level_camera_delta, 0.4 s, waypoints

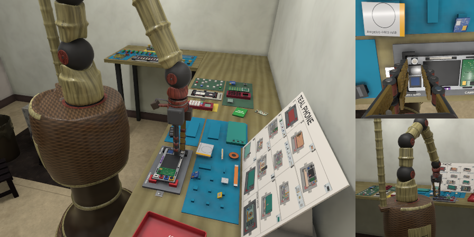R 10 538 698, 2 100 -1, -23 -1 -97, 26. Camera 577, 1 51 86, 100 -2 0

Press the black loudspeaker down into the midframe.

R499496500500500500513
